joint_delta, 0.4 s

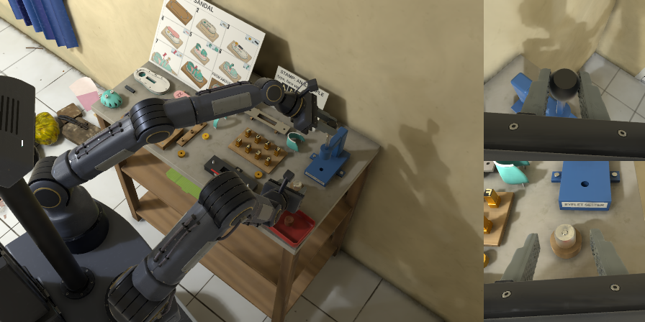R joints -9 43 -16 109 153 26 5, 614 -161 65, 78 25 -57, 30 -95 0, 54. L joints -36 69 -35 38 51 39 133, 744 -158 241, 58 -58 -57, -71 -71 0, 29. Torso joints 488. Base. Camera -33 -665 1354, 38 43 -82, 76 -65 0

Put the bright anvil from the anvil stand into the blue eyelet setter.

R513561508443496505509500 L500499500501500499499471 B500500500
